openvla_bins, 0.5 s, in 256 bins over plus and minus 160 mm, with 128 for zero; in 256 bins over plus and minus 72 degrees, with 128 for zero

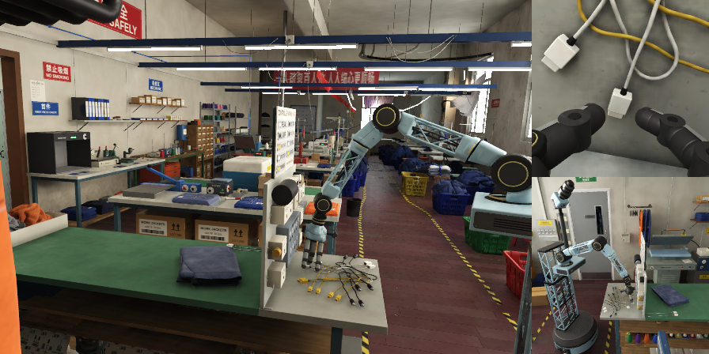R 205 383 1788, -20 96 21, -8 20 -98, 28, tips 0 -27 176, 30 125 157, 0 25 178, -30 125 157. Base. Camera 702, 3 -99 -15

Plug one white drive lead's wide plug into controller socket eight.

128 135 128 128 128 128 46 128 128 128 128 128 128 128 128 128 128 128 128 128 128 128
